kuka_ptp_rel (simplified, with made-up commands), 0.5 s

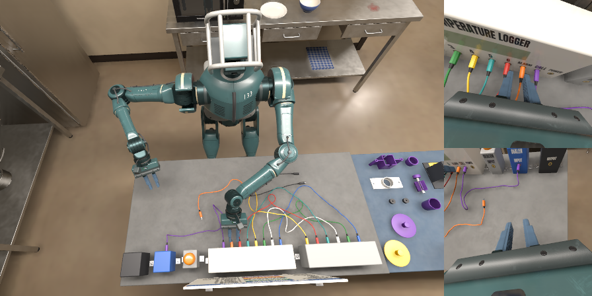R joints 116 102 -118 126 -103 52 12, 420 -388 159, 61 18 -77, 28 -96 0, 22. L joints 73 1 -85 59 -146 64 69, 663 -37 72, 68 -3 -73, -2 -100 3, 22. Torso joints 369. Base. Camera 753 -71 1159, -45 1 -89, 6 100 -2

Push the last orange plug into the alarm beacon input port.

R: PTP_REL {A1 -11.58, A2 -26.22, A3 -4.34, A4 2.08, A5 -29.54, A6 -5.47, A7 44.26}
L: PTP_REL {A1 0.89, A2 25.55, A3 2.34, A4 35.26, A5 3.57, A6 7.54, A7 0.15}
